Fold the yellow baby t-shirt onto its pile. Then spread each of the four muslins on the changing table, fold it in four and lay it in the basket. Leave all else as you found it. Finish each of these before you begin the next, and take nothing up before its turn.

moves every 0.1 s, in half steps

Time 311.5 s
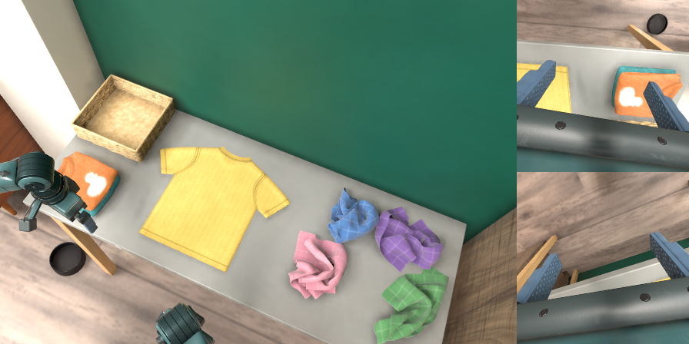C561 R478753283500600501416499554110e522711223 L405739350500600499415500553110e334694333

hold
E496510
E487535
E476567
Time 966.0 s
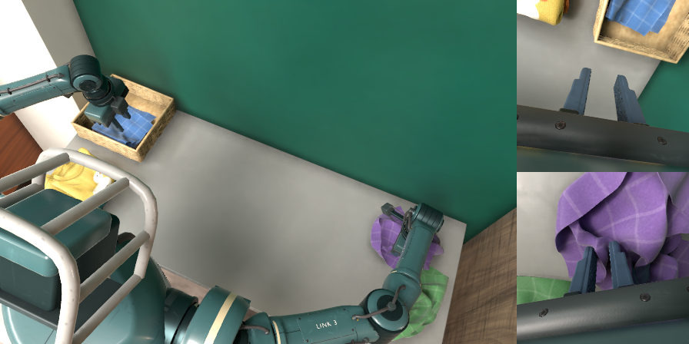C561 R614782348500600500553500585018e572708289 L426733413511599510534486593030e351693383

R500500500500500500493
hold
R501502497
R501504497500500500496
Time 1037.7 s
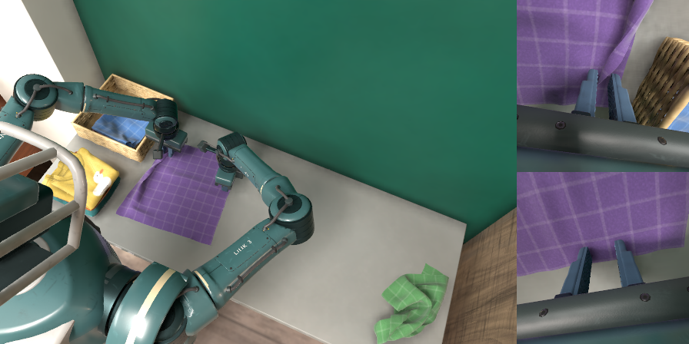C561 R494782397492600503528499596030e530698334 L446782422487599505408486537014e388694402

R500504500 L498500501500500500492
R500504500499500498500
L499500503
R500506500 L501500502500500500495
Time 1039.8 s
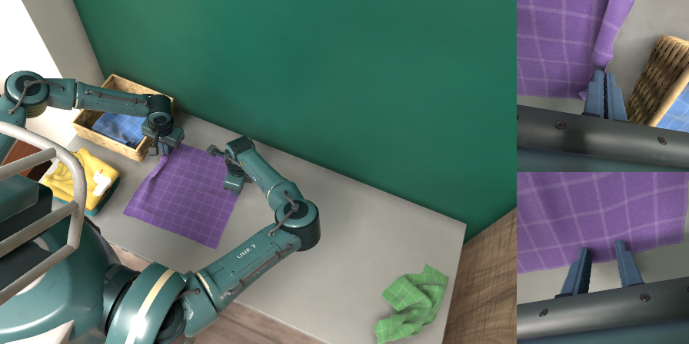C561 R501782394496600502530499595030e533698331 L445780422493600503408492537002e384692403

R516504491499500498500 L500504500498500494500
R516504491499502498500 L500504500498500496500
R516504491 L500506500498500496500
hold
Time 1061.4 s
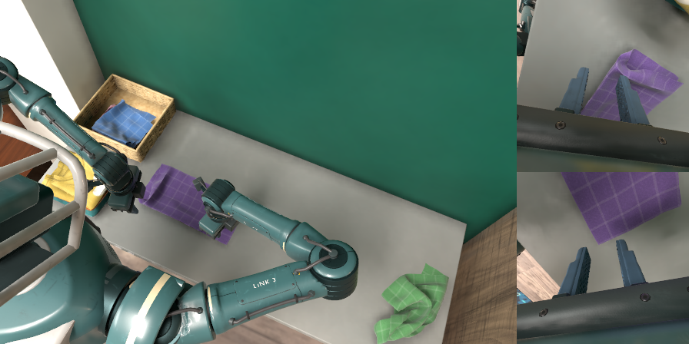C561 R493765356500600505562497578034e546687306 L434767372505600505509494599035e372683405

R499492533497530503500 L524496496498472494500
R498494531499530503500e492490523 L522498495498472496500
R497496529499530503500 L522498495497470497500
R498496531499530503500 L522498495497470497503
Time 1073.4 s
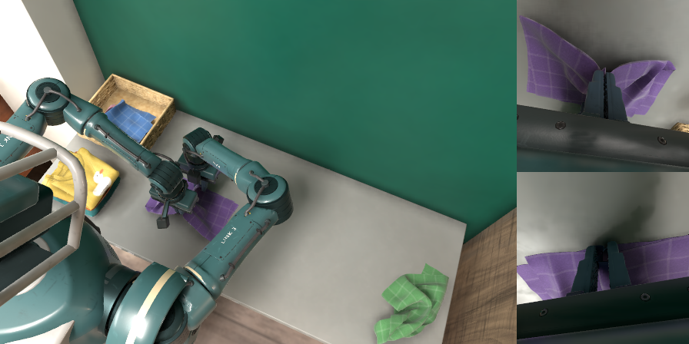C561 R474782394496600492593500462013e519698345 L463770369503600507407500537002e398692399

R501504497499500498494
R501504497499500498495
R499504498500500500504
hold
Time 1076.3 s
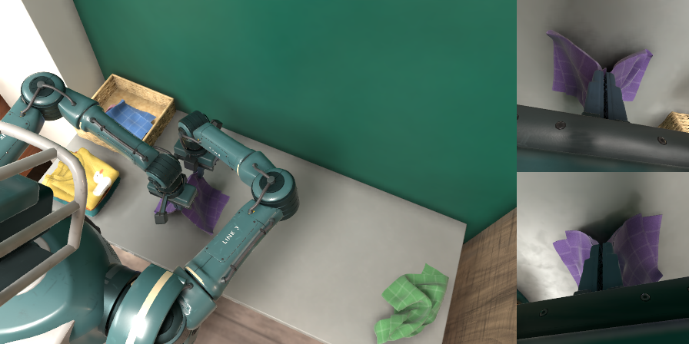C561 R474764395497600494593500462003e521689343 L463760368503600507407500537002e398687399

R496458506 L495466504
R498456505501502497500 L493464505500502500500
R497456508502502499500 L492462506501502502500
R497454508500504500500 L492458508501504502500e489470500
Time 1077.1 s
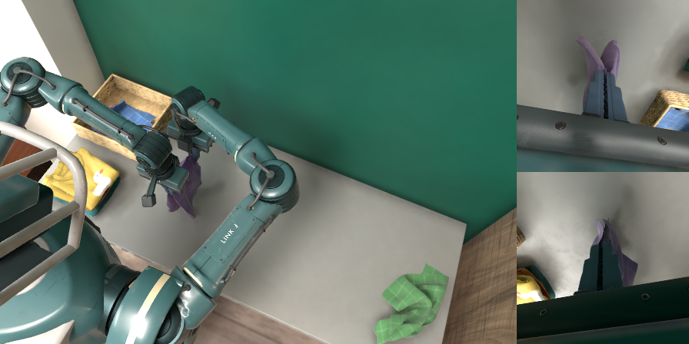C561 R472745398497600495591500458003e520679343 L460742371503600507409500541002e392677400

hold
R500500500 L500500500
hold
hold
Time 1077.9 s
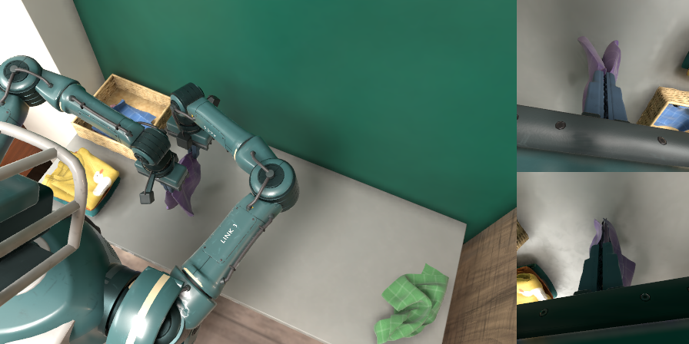C561 R472743398497600495591500458003e520679343 L460741371503600507409500542002e391677400

hold
hold
hold
hold
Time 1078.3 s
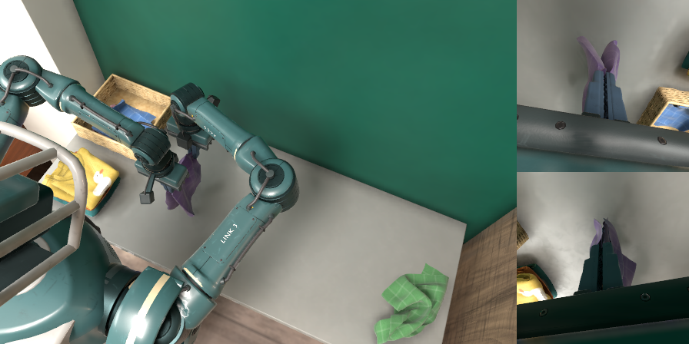C561 R472743398497600495591500458003e520679343 L460741371503600507409500542002e391677400

hold
hold
hold
hold
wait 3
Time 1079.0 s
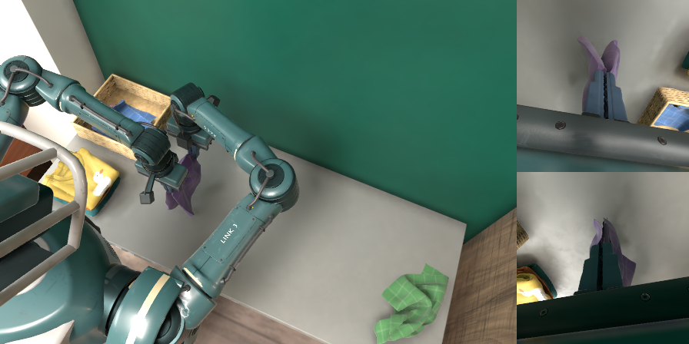C561 R472744398497600495591500458003e520679343 L460741371503600507409500542002e391677400

R491486508503516501500 L477486518500516500500
R479472517505530502500 L454472535502530499500
R473466522505534502500 L443466544504534498500
R474470522505534502500 L447470544504534500500
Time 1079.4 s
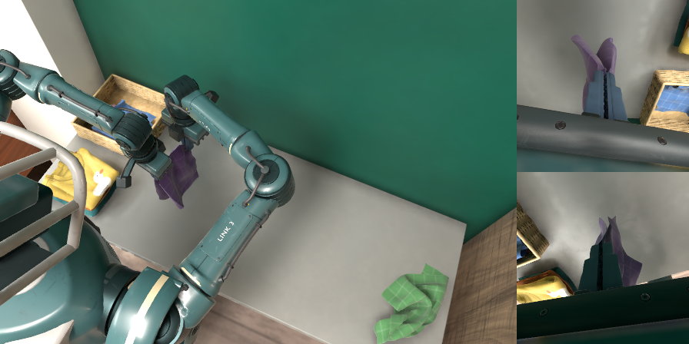C561 R468738402495600499580503440003e518677344 L450735379506600508420500560002e380675402

R476472521506534504500 L450472545504534500500
R474472522507534506500e484478504 L452472546506532500500e432488503
R473474522509534505500 L450474547507532501500e435488499
R473476524508532503500 L450476547507532501500e436494497
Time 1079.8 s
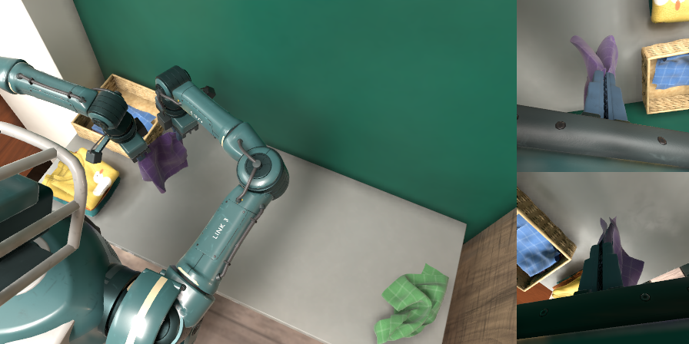C561 R462732406493600506562509422003e514672345 L439729389508599510437497578002e365674403

R473480524506530504500 L455480547507530501500
R473484524505530507500 L456484549507530501500
R474488526507530506500 L456488549508530503500
R472490525507528506500 L457490548510528502500
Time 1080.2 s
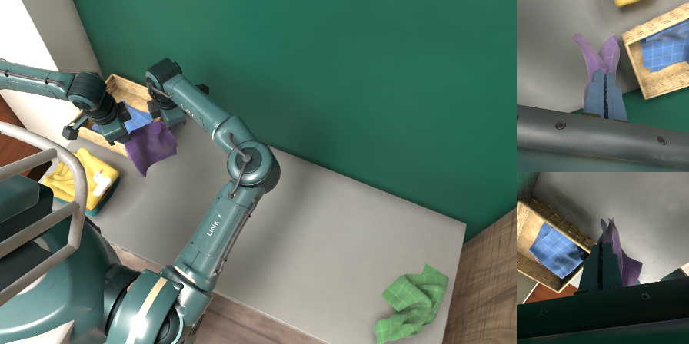C561 R456729412491599512543515411003e510671347 L430726399509599513456492589002e352675402

R468494527507530506500 L457492553510530502500
R466496527507530506500 L457496553510530502500
R465498530507530506500 L454498556510530504500
R459498532508532508500 L453498559509532507500e454502485
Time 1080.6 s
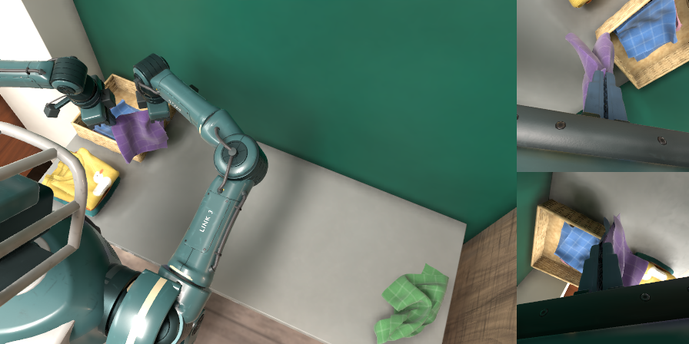C561 R449728418489598519520521404003e504670350 L420725411511598518478485596002e341677400

R458498533508532508500 L454496561509534507500
R456498534508532508500 L453496563512534508500
R454498535508532508500 L454498565512532508500
R456498534508530508500 L456498564512530508500
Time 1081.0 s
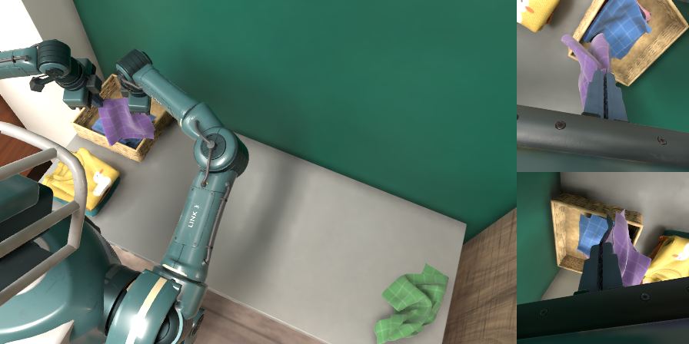C561 R439728426489596526495526404003e495670354 L409725425511597523503477597002e332679396

R458498535510528509500 L459498563512530508500
R461498536510526509500 L462498564513528510500
R463498535510524509500 L468498563513526510500
R466498534512522508500 L472498562514522507500
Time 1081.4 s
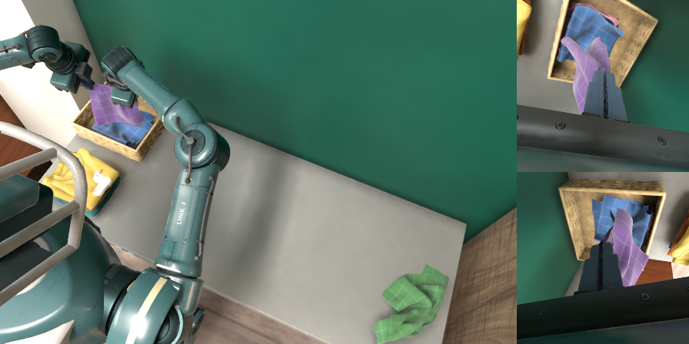C561 R430727433489593535475532409003e486671357 L402724439510595529524469592002e328681394

R473498533511520506500 L479498559514518507500
R481498532513516505500 L487498556514514507500
R490500533515510505500 L496498552515510505500e505494502
R495500530516506502500 L501500549514506503500
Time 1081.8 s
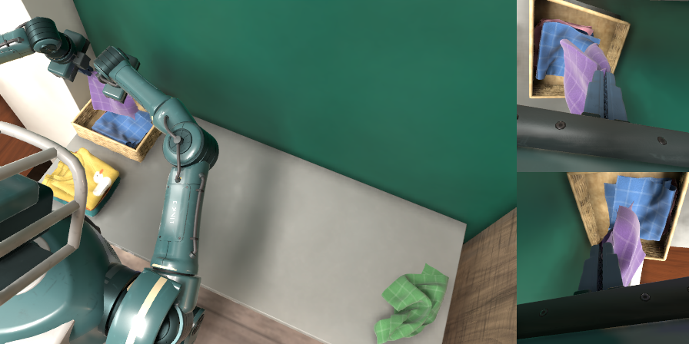C561 R427727440490589545464539415003e480672358 L399724450509592538534461586002e328681395

R503502533517504499500 L509502548518504501500
R509508537519502499500 L513508547520500502500
R514514544522502500500 L518514547522498501500
R518518549523502499500 L518518547524498501500
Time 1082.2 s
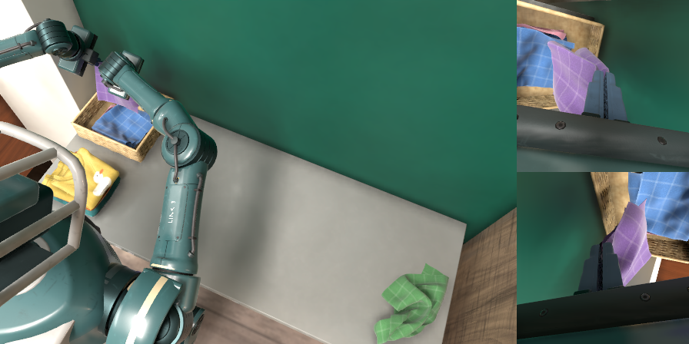C561 R429729449492581558463552423003e479674359 L402726461508586551535450579002e332682397

R518522549523502499500 L517522545526500500500
R517524545523502497500 L515522541525500498500
R514524539523502497500 L516526537522500495500
R510526535521500498500e502538506 L514526533518500492500
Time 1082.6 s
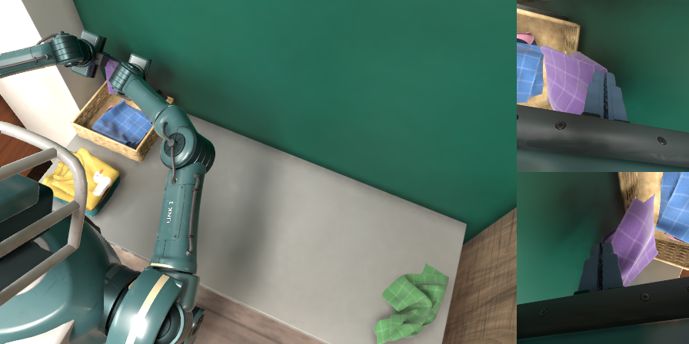C561 R433734459494570571463565433003e478678360 L405732470509575565534436569002e334685398

R508530529519500499500e518572506 L512530529518502492500
R511530526519502499500e519582505 L511530526517502493500
R509520516513502499500e513554501 L506520515
Re504518500 L502506504504500498500
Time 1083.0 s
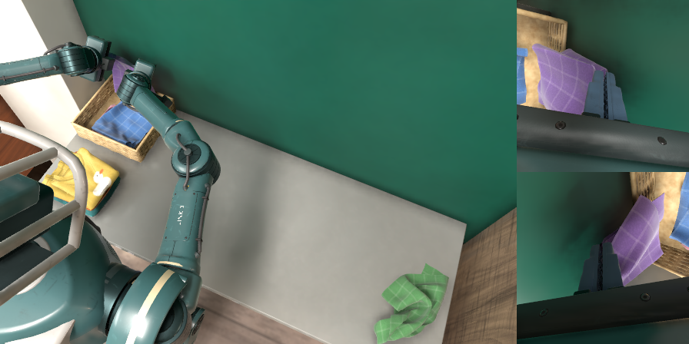C561 R435740463495563578463571440003e481692361 L407737474513569572532429563002e335690399

R500498500 L499500498
hold
hold
hold
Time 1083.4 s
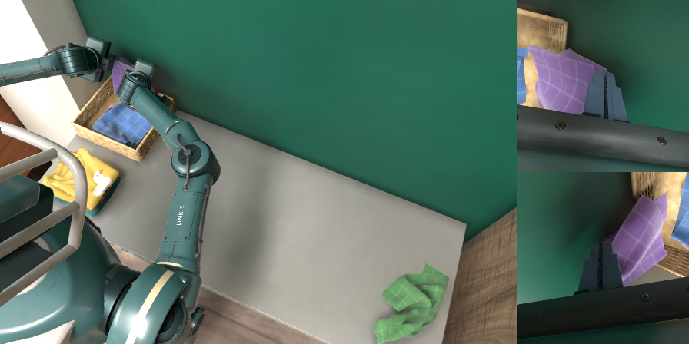C561 R435739463495563578463571440003e481693361 L407737474513568572532429562002e335690399

hold
L499500503
hold
hold
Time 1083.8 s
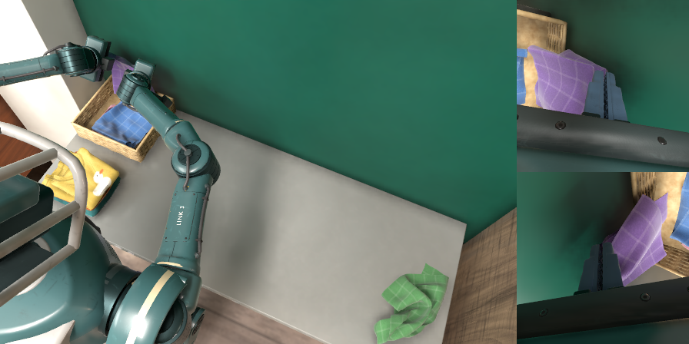C561 R435739463495563578463571440003e481693361 L407737474513568572532429562002e335690399

hold
hold
hold
hold
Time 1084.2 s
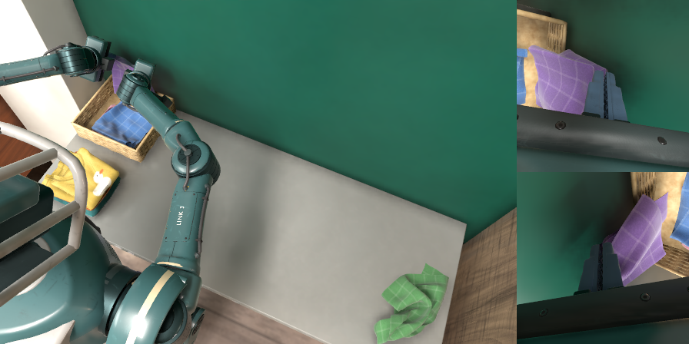C561 R435739463495563578463571440003e481693361 L407737474513568572532429562002e335690399

hold
hold
hold
R495500489494500500500 L495500489494500502500e500488500
R491500478487500501500e504500500 L490500476489500505500
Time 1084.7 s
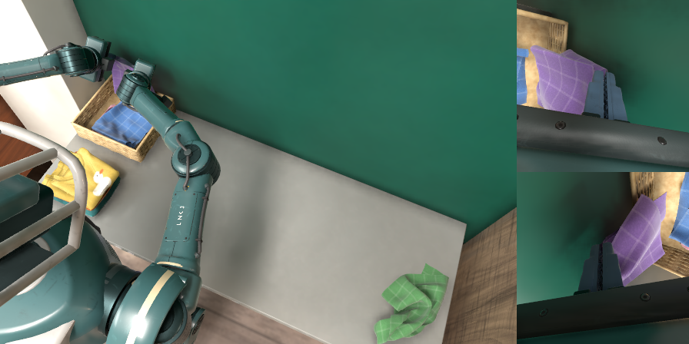C561 R434739462495564577463570439003e481692361 L407737473512570571532430564002e335689399

R490500476487500501500e504508500 L489498474489498505500
R492502482489498500500e504512500 L491500480491498504500
R497498488493498499500 L495498487494500502500
R499502492496500500500 L496502491496500502500
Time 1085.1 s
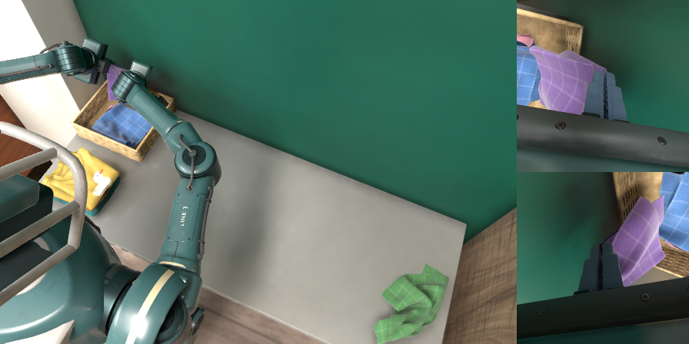C561 R432740458495570571464565433003e482693360 L405737469509574566534435568002e334688398

R499502498 L498504496
R500508500502500499500 L501510502502500499500
R502512504504500498500 L502516504504500498500
R502512506506502498500e501518497 L502518506506502498500
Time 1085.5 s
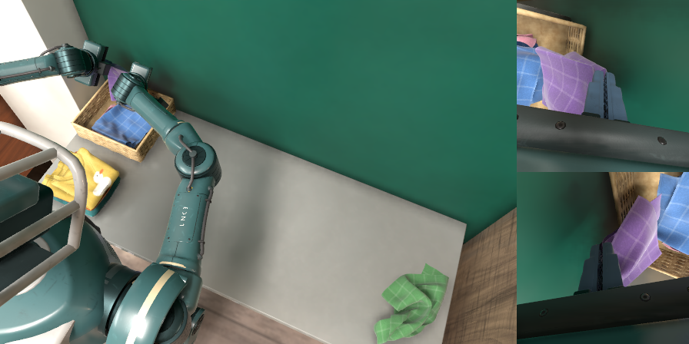C561 R433741458495570571464565433003e482694360 L405739469510574566533435568002e333689398

R501510508506502500500e499522498 L503514507506502498500
R502510510506500500500e499520498 L505512511506500498500
R505508513508500499500 L506510515507500497500
R506510515509500501500 L508510518507500497500
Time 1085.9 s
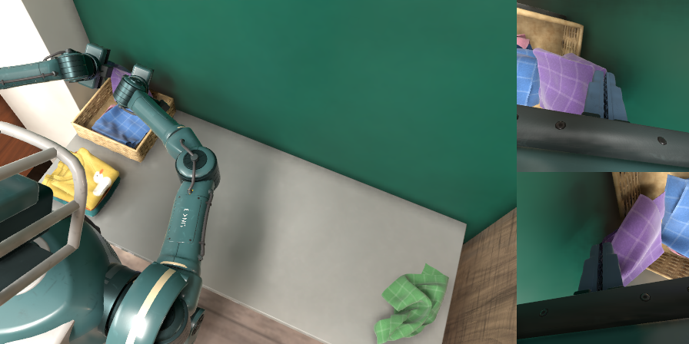C561 R433743460496566575464569437003e481698360 L406741471511571570533431565002e334691398

R507506517509500501500 L509508522507500497500
R507506517509500501500 L511506521507502497500
R505504511506500500500 L505502513506502498500
Re498510501 L502500504
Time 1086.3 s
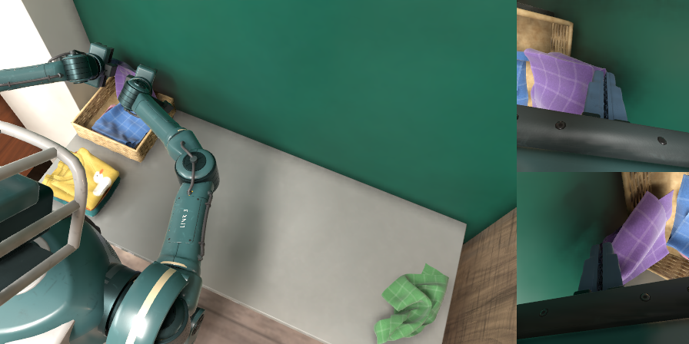C561 R435745463496562578464572441003e481700360 L407743475513567573532428561002e336692399

L500500500
hold
hold
hold
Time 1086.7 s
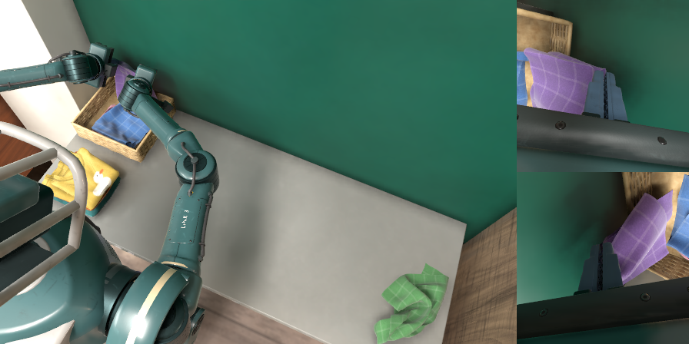C561 R435745463496562578464572441003e481701360 L407743475513567573532427561002e336693399

hold
R501514502 L500512500e503498501
R500526500 L499524498
R495524487496500502500 L495518487494500502500
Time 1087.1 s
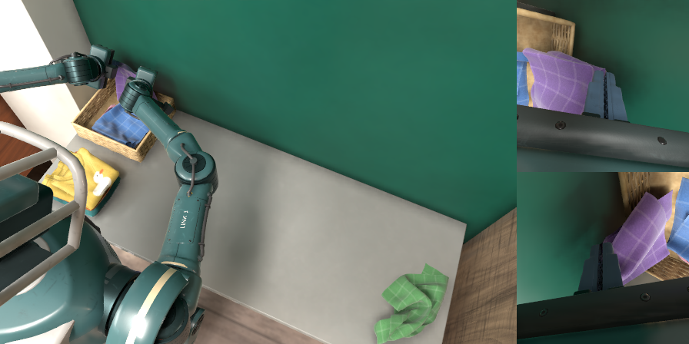C561 R435747463496562579464572441003e480702360 L407745475513567573532427561002e336693399

R489514474488500503500 L488506472488500503500
R486508461481498501500 L483498459482500503500
R482508453477498501500 L480500452477500503500
R483510455477500501500 L480502452477500503500
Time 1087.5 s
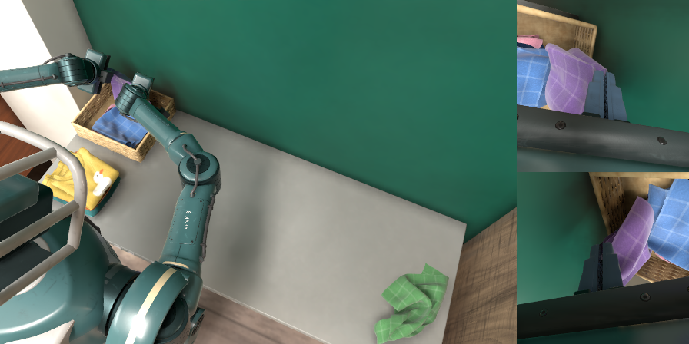C561 R432750456494571570464564432003e482702360 L404746467512576564533436569002e332691398

R483512459478500500500 L481506456479500502500
R483516459478498499500 L482510458478502500500
R484518461476500499500 L483512459477502501500
R484520463474500500500 L483516459476500504500
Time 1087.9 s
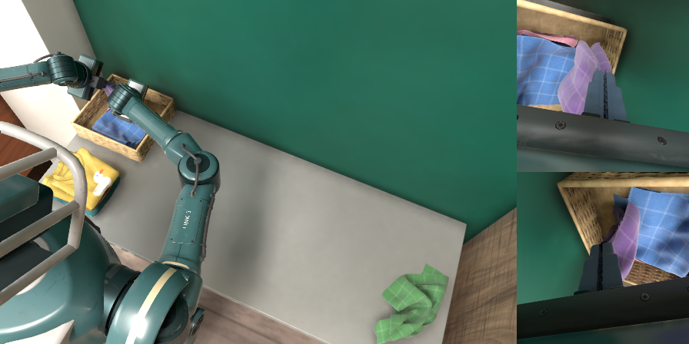C561 R428753447494582557464552422003e481702360 L400748457512585551534449579002e328690395

R484524463472500501500 L483518459474500505500e494494496
R485526465473498503500 L483522459473500503500e494496496
R488526466476498504500 L484526461475500502500e497496497
R489526470478498505500 L485530465476502506500e500504500
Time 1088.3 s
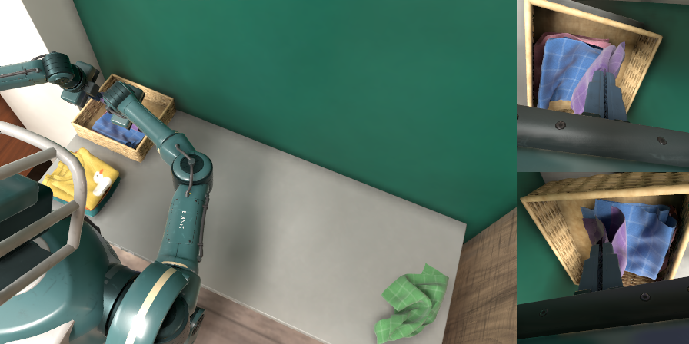C561 R425758439492591540464535413003e478703360 L397753448510594534535465587002e327690395

R489526474481498506500 L487528469478502505500
R490526476483498507500 L488530472481500506500
R493526479483498507500 L490532476483500505500
R495524483485498506500 L491532480485500506500
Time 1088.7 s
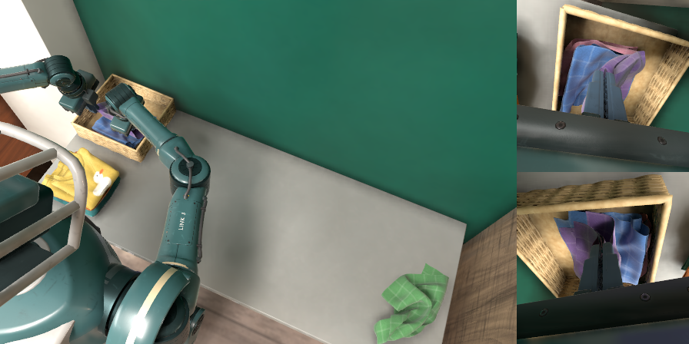C561 R423764434487595527464521409003e476706360 L394759442506598519537480591002e327692395

R494524485488498507500 L493530483487500505500
R495520487490498507500 L495530487489500505500
R495520489492500506500 L496528491491500504500
R497518493493500503500 L497526493493500503500
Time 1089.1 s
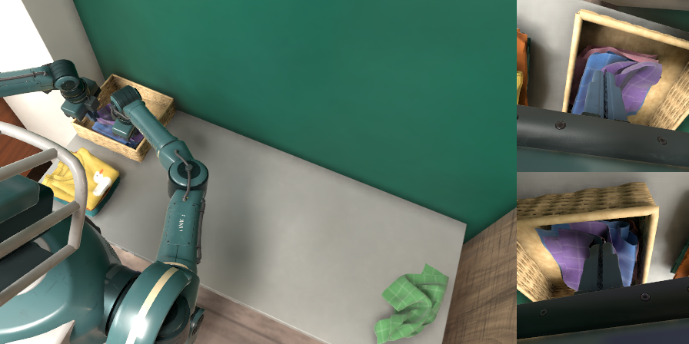C561 R422769431482596519464512407003e475709359 L393765439502599511537489592002e329694396

R498514494494498502500 L498522494494500502500
R498512494496498502500 L498520496496500502500
R498512496496500502500 L499518498496500502500
R499508498
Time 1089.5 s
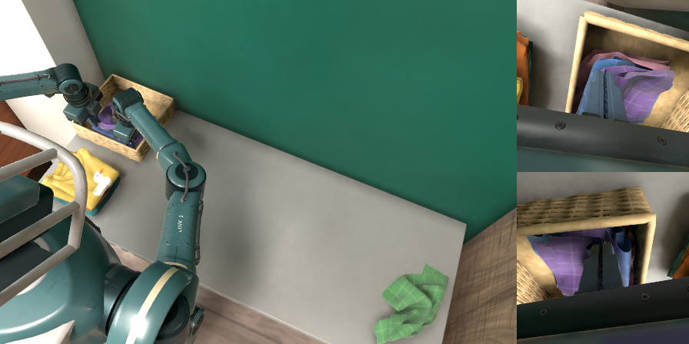C561 R421772430480597516465508407003e473711359 L392770438501600507537493592002e330695397

L500502500
hold
L500500500
R500500500
R498500496498500501500 L498500496498500501500
R498502494496500502500 L498500494496500502500
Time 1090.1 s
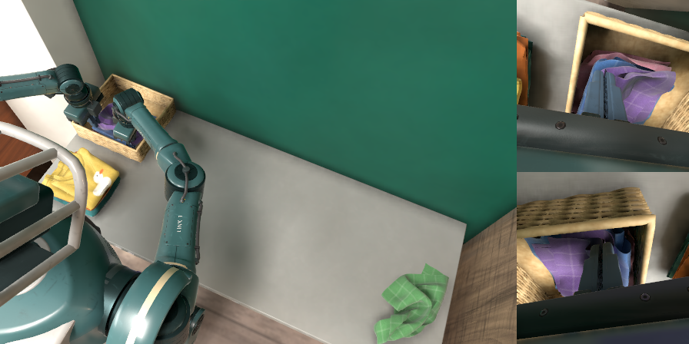C561 R421772429480597515465507407003e473711359 L392770438501600507537494592002e330696397

R498502494496500502500 L497502493496500502500
R498502494496500502500 L497502493496500502500
L498500494496500502500
hold
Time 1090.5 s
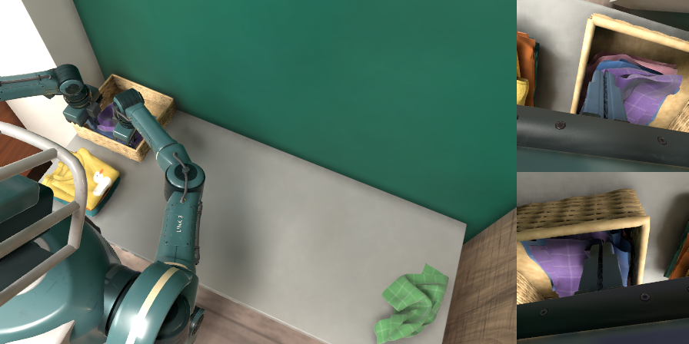C561 R421773429479597513465505407003e473711359 L392770436500600504538497593002e330696397

R499500498
hold
hold
R500500500498500501510 L500500500500500500510
